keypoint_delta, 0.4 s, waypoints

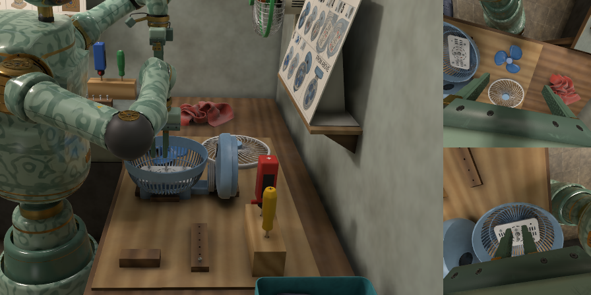R -144 534 1085, 0 100 1, -100 0 -4, 20. L -183 390 1421, 0 100 0, -6 0 100, 110. Base. Camera 700, 2 43 90, 100 -4 0

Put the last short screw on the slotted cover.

R568512351500500497500500497 L500500500 B500500500
